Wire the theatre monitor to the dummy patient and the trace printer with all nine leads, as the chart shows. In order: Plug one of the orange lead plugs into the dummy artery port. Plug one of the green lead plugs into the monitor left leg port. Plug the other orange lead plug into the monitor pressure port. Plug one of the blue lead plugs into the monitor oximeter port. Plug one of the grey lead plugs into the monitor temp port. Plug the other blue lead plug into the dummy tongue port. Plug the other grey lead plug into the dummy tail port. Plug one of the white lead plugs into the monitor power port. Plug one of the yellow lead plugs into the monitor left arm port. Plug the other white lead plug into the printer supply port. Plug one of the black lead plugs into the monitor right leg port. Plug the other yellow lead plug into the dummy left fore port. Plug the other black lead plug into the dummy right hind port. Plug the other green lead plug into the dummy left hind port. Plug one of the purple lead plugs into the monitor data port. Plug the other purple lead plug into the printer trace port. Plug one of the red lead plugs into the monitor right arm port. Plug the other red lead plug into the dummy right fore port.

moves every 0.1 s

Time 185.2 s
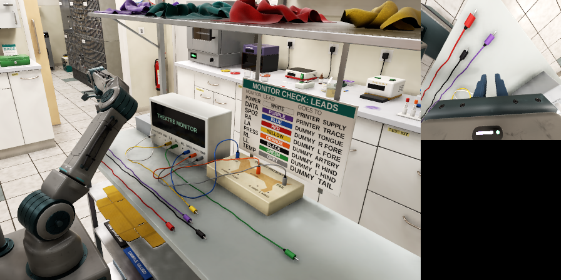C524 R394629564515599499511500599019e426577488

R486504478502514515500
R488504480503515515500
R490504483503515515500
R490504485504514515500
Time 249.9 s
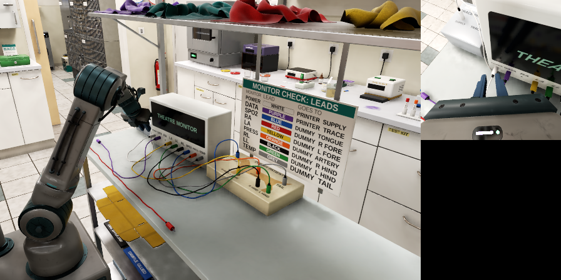C524 R431624557518579559596500472019e430550439

R454497507502480500500e510505502
R448498507503480500500e508505505
R444500506503480500500e508507509
R444501506503480500500e510509512
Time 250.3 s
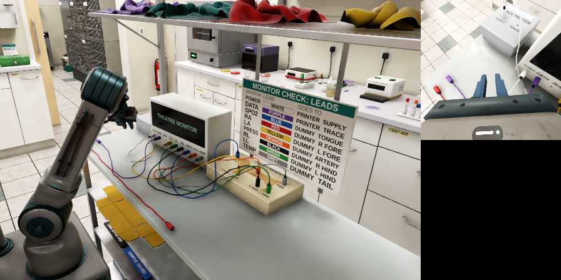C524 R410623560501576565600500499019e433552441

R448502505502480501500
R455502504502480501500
R462502503502481501500
R469502502503480501500
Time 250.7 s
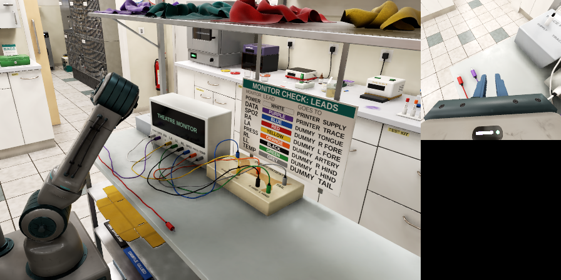C524 R391624561483574565597500526019e439558447

R474502502503480501500
R481503502502480502500
R484504502502481502500
R488508503502483502500
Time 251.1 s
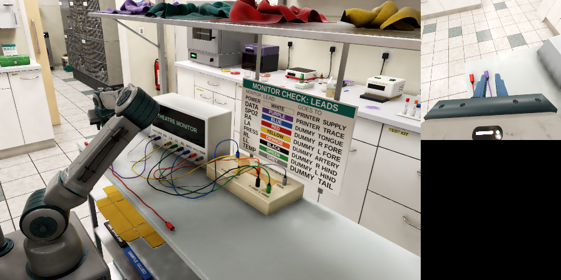C524 R383625562464572560586500551019e451570454

R491510503502486501500
R495508502
R499503500500497500500
hold
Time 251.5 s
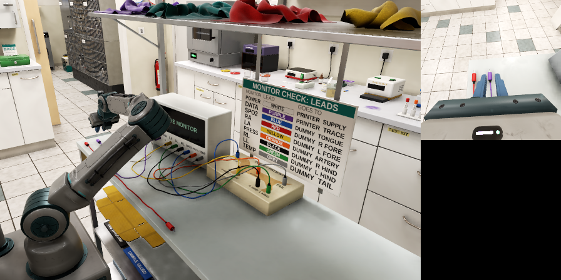C524 R380628563456570556578500562019e456578458

hold
R499500501e501503503
R494503506
R488508512
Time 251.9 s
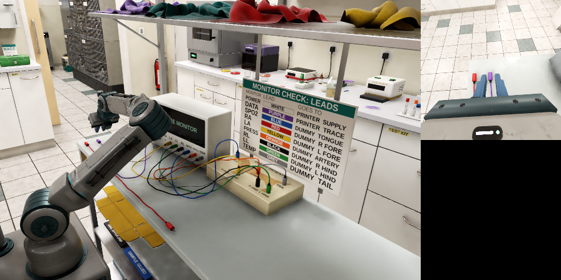C524 R380629564456571556578500562019e456579460

R487517512
R491523508
R496523504
R498518502
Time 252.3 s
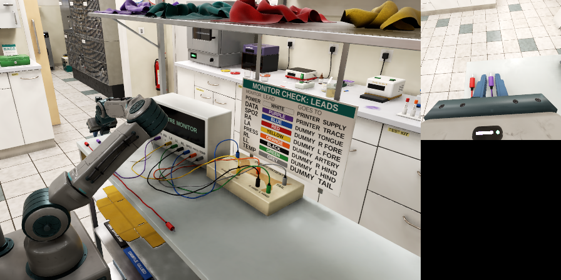C524 R376637568456571555578500562019e453579465

R499510500
R500504500
hold
hold
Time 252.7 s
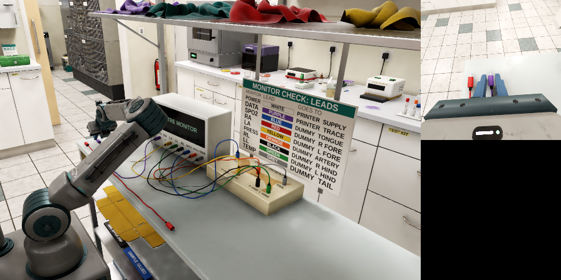C524 R375639568456571556578500562019e453580466

hold
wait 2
R500502499
R500504499
R500506500
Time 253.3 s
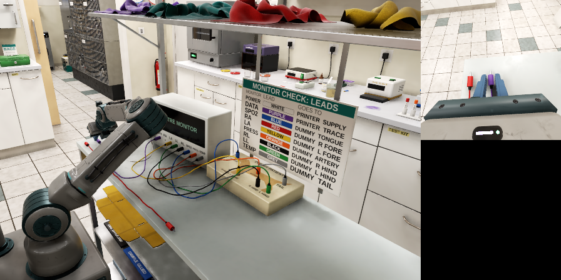C524 R376640567456571556578500562019e453579466

R500506500
R500506500499500500500
R500506499
R500506500
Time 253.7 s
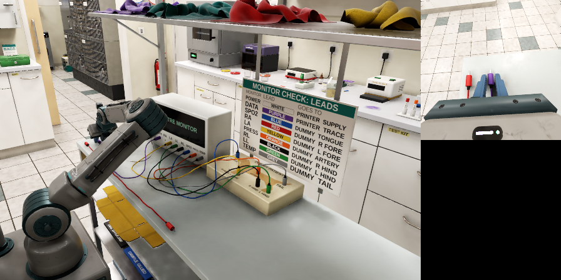C524 R375643568456571555578500562019e453580467

R500506500
R500506500
R500500500
hold
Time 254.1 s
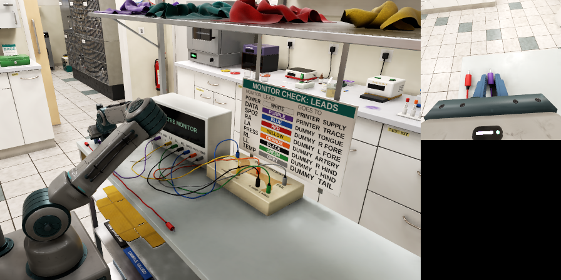C524 R375644568456571555578500562019e452580467

hold
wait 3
R500500500500500500481
hold
hold
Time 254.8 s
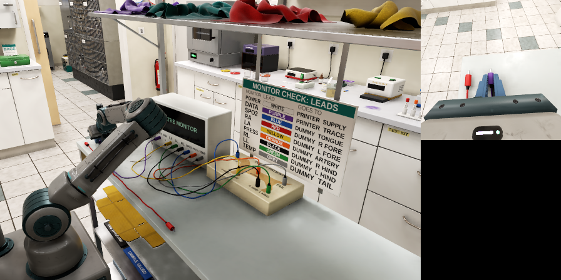C524 R375644568456571555578500562012e452580467

hold
hold
R501494499497497497500
R502488498493492494500
R503485497490489491500
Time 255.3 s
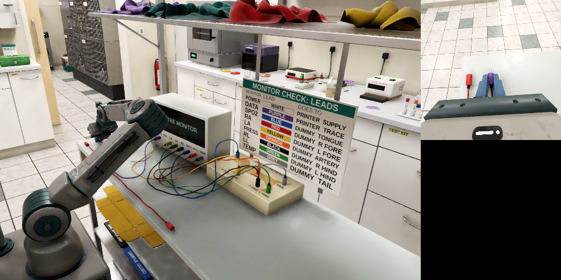C524 R376641567457575550576500565012e453582468

R505488498489487490500
R506489499490487489500
R508490500490486488500
R510491501490487487500
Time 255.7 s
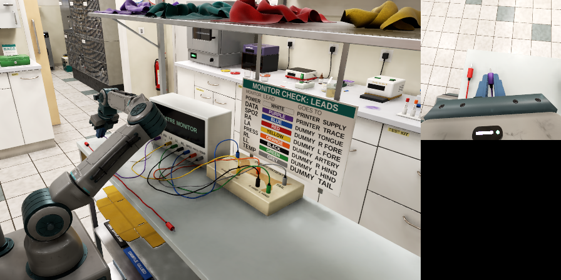C524 R378637567460586533564500576012e450585475

R512491503491487487500
R514491504492487487500
R515490505492487486500
R517490506493487485500
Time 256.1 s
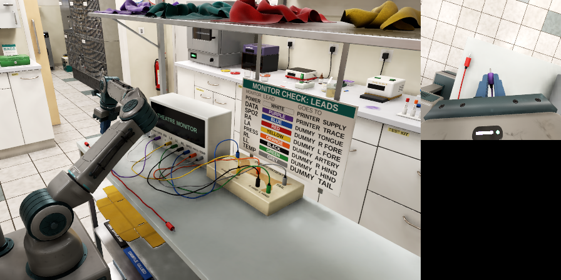C524 R383634568472595515549500587012e442584483

R518489507494487485500e475499520
R521489508494487485500e476501518
R522489510495487485500e475501518
R523489511496487484500
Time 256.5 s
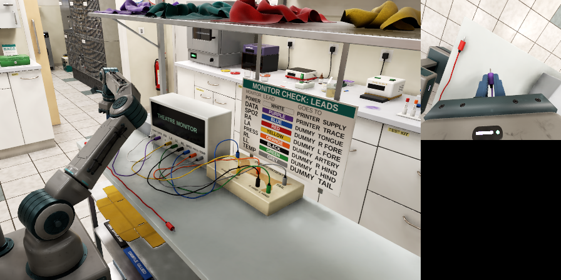C524 R392629571493600502530501595012e432584491

R525489512497487484500
R527489514497488484500
R528489515498488484500
R529488516499487484500
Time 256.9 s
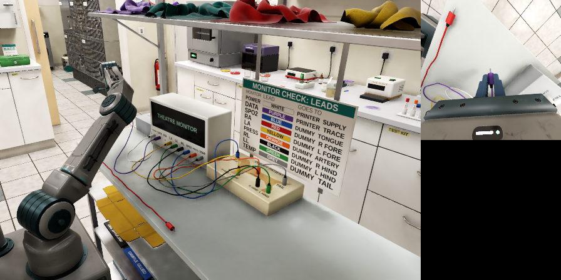C524 R402625577514599498513500599012e422584496

R530488517499487484500e477497507
R526491515500490487500
R518493511501493490500
R514496507501495493500
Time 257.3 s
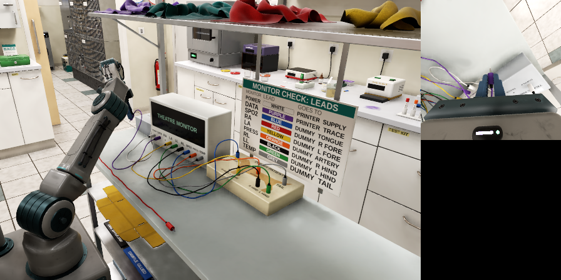C524 R411621582530595500499501600012e415583498

R512496507501495494500
R511497507501495495500
R511496507501495495500
R519495511501493491500
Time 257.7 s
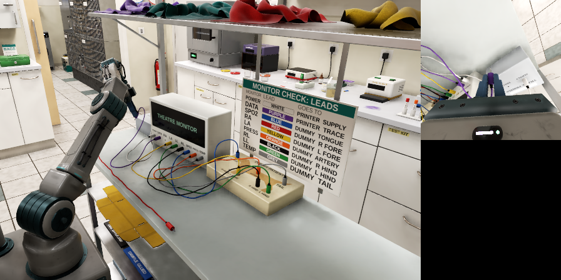C524 R417620585539592504491500600012e414583499

R528493517502490487500
R534492522503488485500
R536493523503487485500
R535496523504487485500
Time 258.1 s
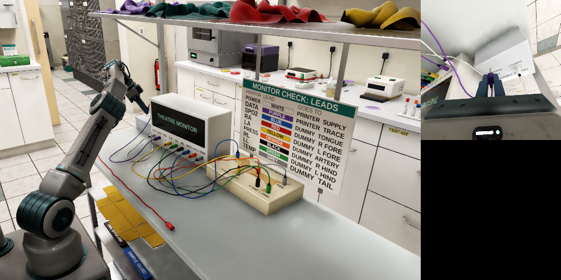C524 R429617593554583513476500597012e413584499

R533499523505487485500e513502497
R527503519505489488500
R520508514504492491500
R511507508503495495500
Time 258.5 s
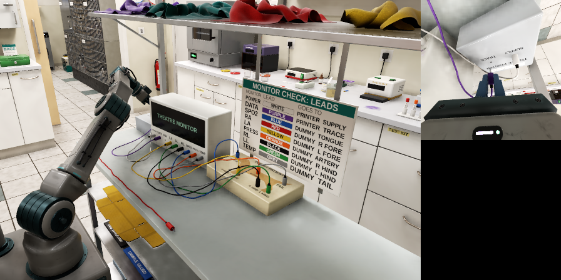C524 R440618600564572526462500592012e418585498

hold
hold
hold
hold
R500501499
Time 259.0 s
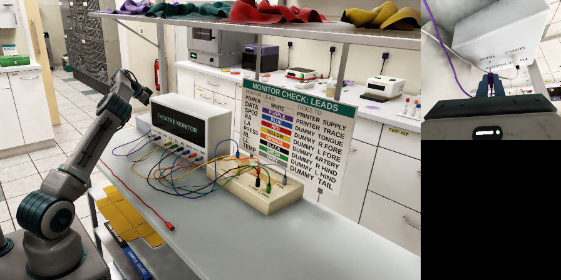C524 R441619601565571529460500592012e419584498

R499502499500501499500
R498504499500501498500
R496505499
R497505499500500499500
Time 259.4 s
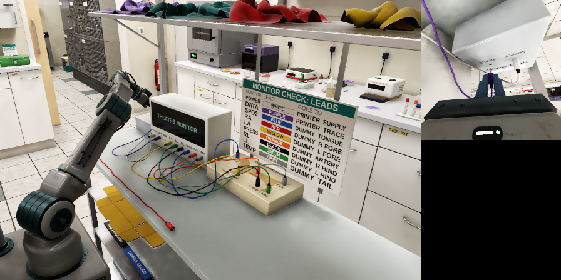C524 R440620601566569528461500592012e419584498

R498505499500500499500
R499506500
R500506500
R500506500
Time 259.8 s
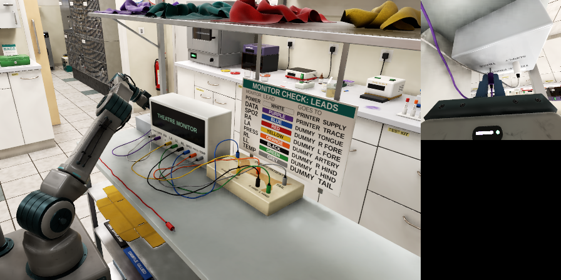C524 R440623601567569528461501592012e419585498

R500506499
R500506500
R500507500
R500509500
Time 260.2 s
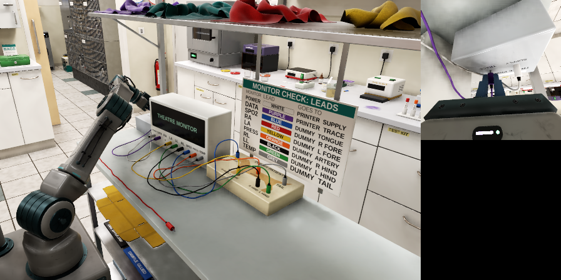C524 R440624601567568528461501592012e419585498

R500509500
R500510500
R500512500
R500513500
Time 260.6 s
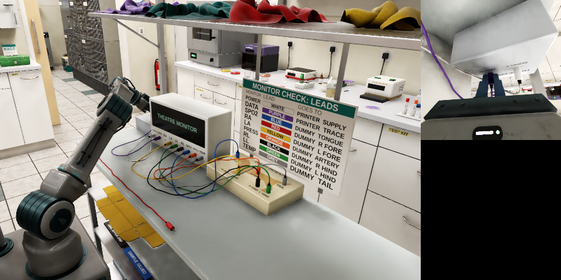C524 R440626601568568529461500592012e420585498

R500513500
R500514500
R500516500
R500501501499500501500
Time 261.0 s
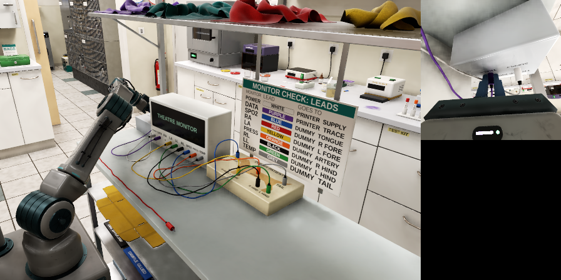C524 R440626601568567530461500592012e420585498

hold
hold
R500501500500500501500
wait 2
R500502500499500501500
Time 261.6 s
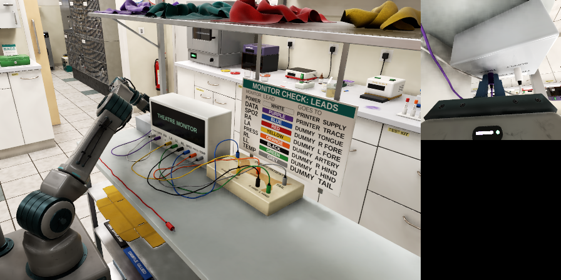C524 R440626601568568528461500592012e419585498

R500503500
hold
hold
R500501500
R500499500
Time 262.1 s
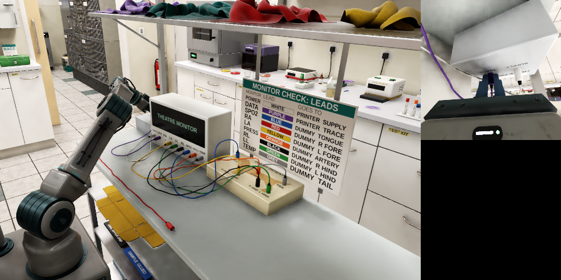C524 R440626601567568528461501592012e419585498

hold
hold
hold
R500498500
hold
R500497499
hold
hold
R500499499500500500500
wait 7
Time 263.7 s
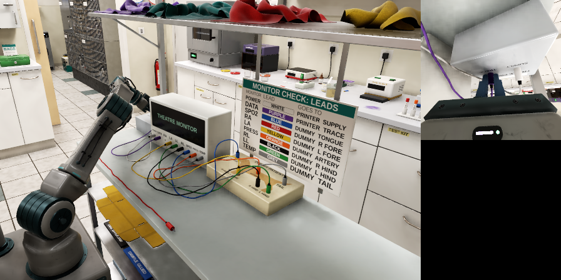C524 R440626601567569528461501592012e419585498

R500500500500500500510
hold
hold
R500500499
R498498499
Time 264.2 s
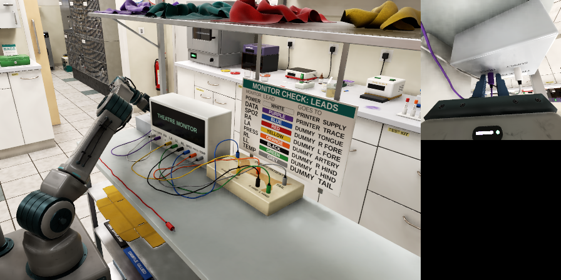C524 R440626601567569528461501592022e419585498

R491489496
R483481492500501501500
R478476488499505505500
R476479485497510510497
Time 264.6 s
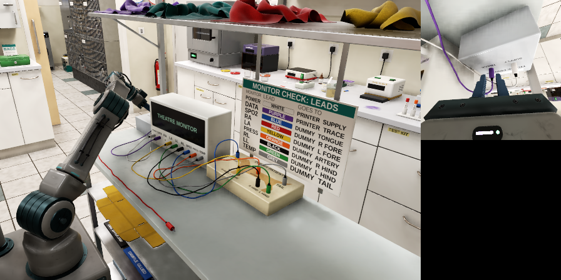C524 R435620598566571526463500593022e416582497

R472486483495513513500
R468493479495514514500
R463499475496514514500
R459502472497514515500e497496497
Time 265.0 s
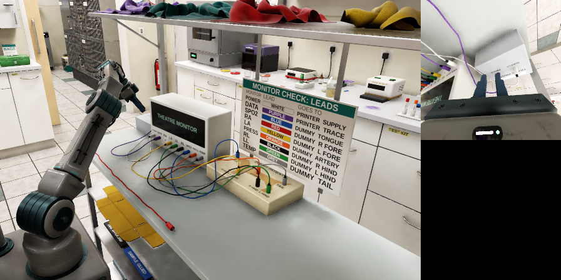C524 R424616591556582512479500598019e410581499

R454506470498514515500e503494495
R452509469499514515500e507493494
R451511469499514515500
R455511472500513514500
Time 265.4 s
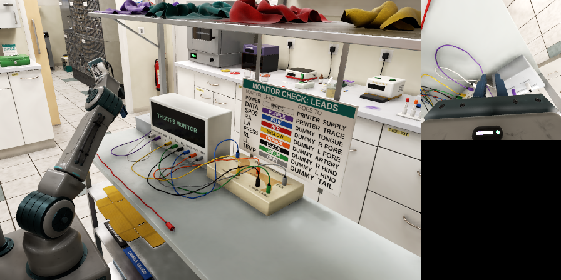C524 R403619578537593500500500600019e412578496

R467509479500510511500
R479507487500507508500
R486505491500505506500
R487505492500505505500
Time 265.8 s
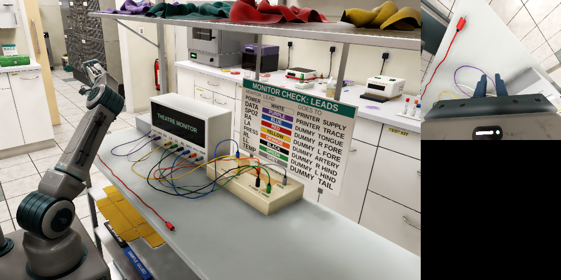C524 R393622572526596497510500599019e414576494

R487504492501505505500
R485505492501505506500
R480507488501508509500
R474510485502511512500e515497490
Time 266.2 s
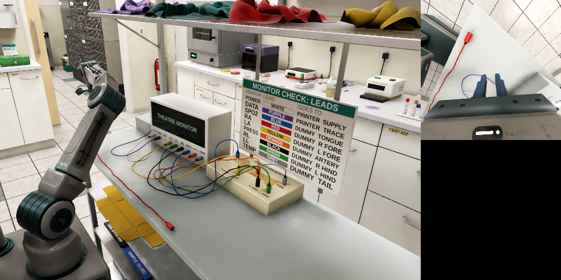C524 R387624569519598497517500599019e416575492

R473510484504513514500e520497488
R475510486505514515500
R478508488505514515500
R481508490505514514500
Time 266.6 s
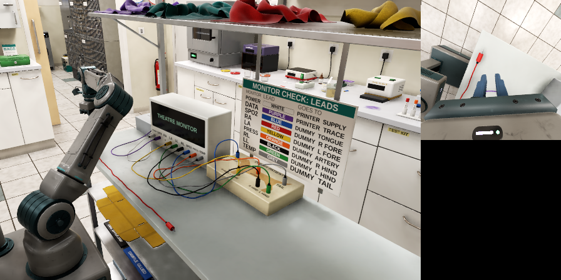C524 R376628562497600502537500593019e424573486

R484507491506514514500
R486507493507513514500
R488506494508513513500
R490506496508513512500
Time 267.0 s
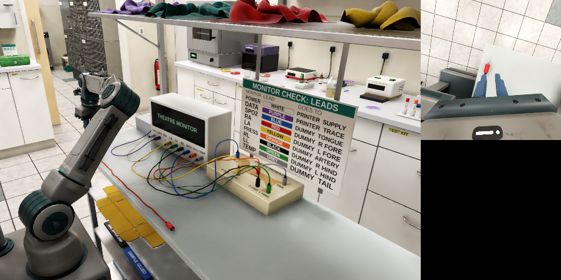C524 R370631559480597513554500584019e431570479

R492506497509514512500
R493506498509514512500e516494479
R494506498510513512500
R495507500510513511500
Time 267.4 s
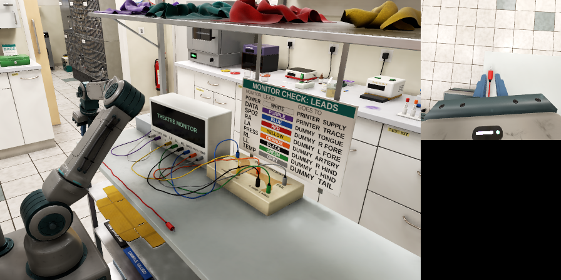C524 R367633558470591528568500574019e436567470

R497509502510512509500
R498510502508510507500
R499507501505506504500
hold
